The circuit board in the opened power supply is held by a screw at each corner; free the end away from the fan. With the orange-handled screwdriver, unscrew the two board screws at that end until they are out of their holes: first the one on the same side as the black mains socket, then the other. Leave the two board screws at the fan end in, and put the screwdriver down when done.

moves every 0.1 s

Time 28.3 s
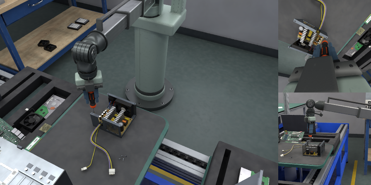C546 R452670407497600494401496489027e461617434

R500499500498555497500
R500500500498554496500
R500500500498554496500
R500500500499556496500
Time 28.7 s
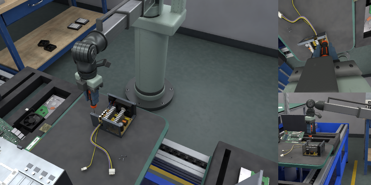C546 R452670407497600494424502565027e461617434

R500499500499556497500
R500500500498556497500
R500500500498555497500
R500500500498556497500
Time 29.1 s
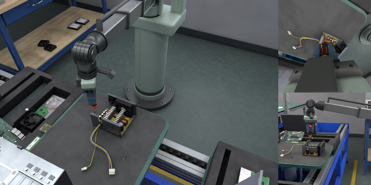C546 R452670407497600494499506600027e461617434

R500499500498555497500
R500499500498555497500
R500500500498556496500
R500500500498555496500
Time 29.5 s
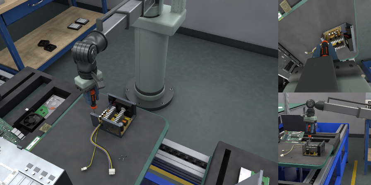C546 R452670407497600494573506568027e461617434

R500500500499556497500
R500500500499555497500
R500500500498551497500
R500502501499531498500
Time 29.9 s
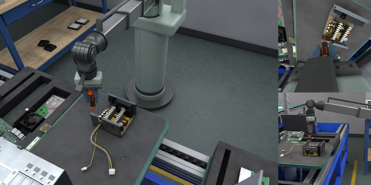C546 R452670407497600494600503498027e461617434

R500504500500508500500
R500504500501479501500
R500504500501456503500
R500504500502446503500
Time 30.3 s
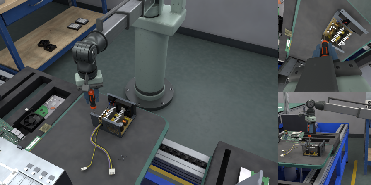C546 R453670407497600494593505537027e461617434

R499504500502443503500
R499504500502444503500
R500504500502444503500
R500504499502444504500
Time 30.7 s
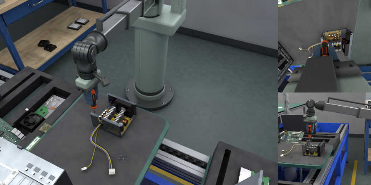C546 R452670407497600494535506594027e461617434

R500504500502443503500
R500504500502444503500
R500504500502444503500
R500504500502444503500
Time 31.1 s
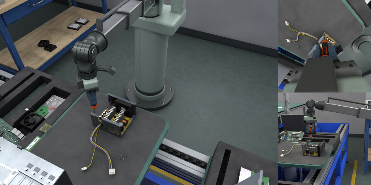C546 R452670407497600494454504589027e461617434

R500504500502444503500
R500504500502444503500
R500504499502443503500
R500504500502444503500
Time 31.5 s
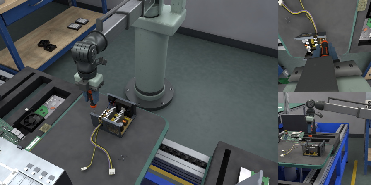C546 R452670407497600494404499526027e461617434

R500504500502442503500
R500504500502442503500
R501504500502443503500
R501504500502444503500
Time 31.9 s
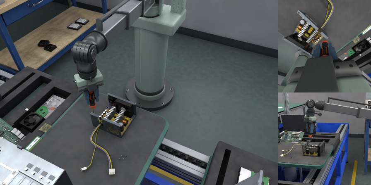C546 R452670407497600494416494445027e461617434

R500504500502443503500
R500504500502444503500
R500504500502443503500
R500504500502444504500
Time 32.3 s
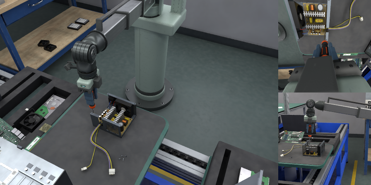C546 R452670407497600494485494401027e460617434

R500504500502444504500
R500504500502443504500
R500503500502443503500
R500503500502443503500
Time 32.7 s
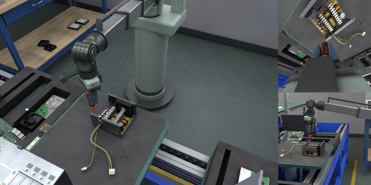C546 R452670407497600494563497422027e461617434

R500504500502447503500
R500504500501466502500
R500504500501487501500
hold
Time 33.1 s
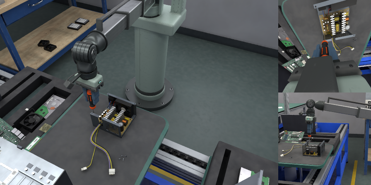C546 R453670407497600494588500453027e461617434

hold
R499500500
R499498500500503500500
R500497500499523499500
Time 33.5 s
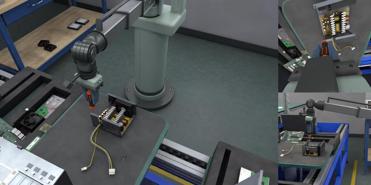C546 R452669407497600494585499447027e461617434

R500498500499544497500
R500500500499552497500
R500500500498554497500
R501499500498555497500
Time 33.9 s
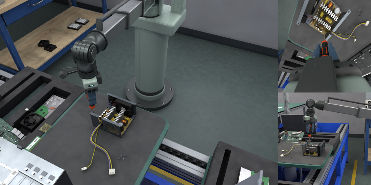C546 R452669407497600494522495403027e461617434

R500499500498556497500
R500500500499555497500
R500500500499555497500
R500500500498555497500
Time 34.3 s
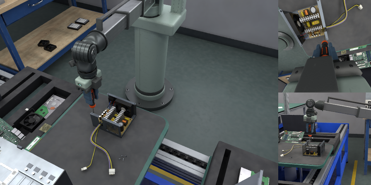C546 R452669407497600495442494419027e461617434

R500500500498554497500
R500500500498555496500
R500500500498556496500
R500499500499556497500
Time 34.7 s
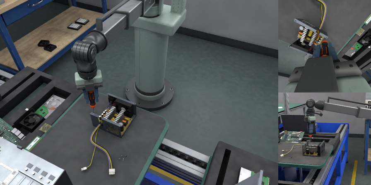C546 R452669407497600494401497488027e461617434

R500499500499556497500
R500500500498556497500
R500500500498555497500
R500500500498555497500
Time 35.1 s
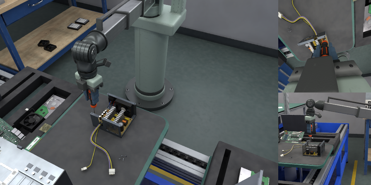C546 R452669407497600495425501566027e461617434

R500500500498556496500
R500500500498555496500
R500499500498555497500
R500499500499556497500
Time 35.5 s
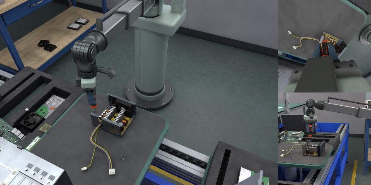C546 R452669407497600494498506600027e461617434

R500500500499556497500
R500500500498556497500
R500500500498555497500
R500500500498555497500
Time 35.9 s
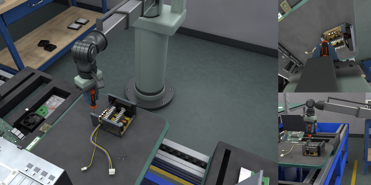C546 R452669407497600495572506569027e461617434

R500500500498555497500
R500499500498556497500
R500500500498552497500
R500503500499533498500
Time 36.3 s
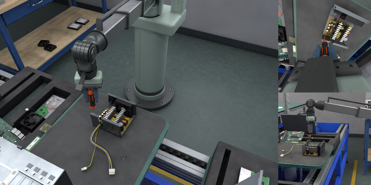C546 R452669407497600494600503498027e461617434

R500505501500508499500
R500503500501478501500
R500503500502456503500
R500503500502446503500
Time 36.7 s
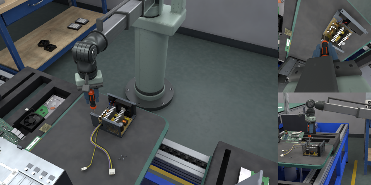C546 R453670407497600494593505536027e461617434

R499503500502444503500
R500503500502443503500
R500503500502444504500
R500503500502443504500
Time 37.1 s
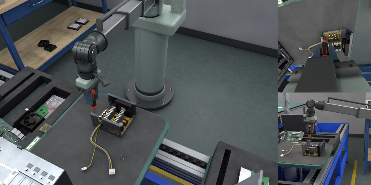C546 R453670407497600494535506593027e461617434

R499503500502443503500
R499503500502444503500
R500503500502443503500
R500503500502443504500
